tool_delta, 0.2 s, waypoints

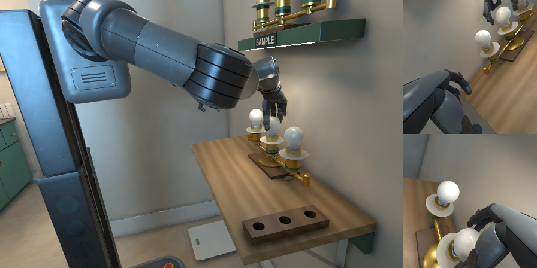R 235 251 783, 0 100 0, 61 0 79, 74, tips 16 2 123, 28 92 125, 6 92 124, -13 41 67. L 27 254 1080, 0 100 0, -99 0 14, 38, tips 17 -9 115, 27 -83 116, 6 -44 75, -13 -40 67. Base. Camera 421, -3 33 94, 100 9 0

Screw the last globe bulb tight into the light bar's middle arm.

R500500500500500500499t500503500i500498499m500497500r500500499 L500500500501501500499t500500500i500500500m500500500r500500499 B500500500
